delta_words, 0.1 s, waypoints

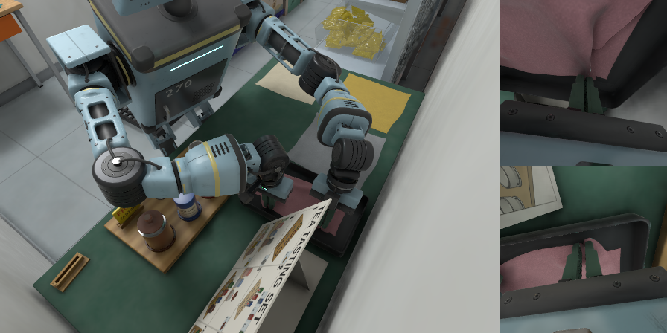R 24 712 430, 1 100 0, -86 0 51, 8. L 162 696 360, -20 93 -31, 83 0 -56, 2. Base. Camera 729, -3 78 62, 100 4 0

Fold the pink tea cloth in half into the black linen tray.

R right 1 down 3 near 1 tipaway 0 close 1 L right 1 down 1 tipaway 0 close 2 B500500500
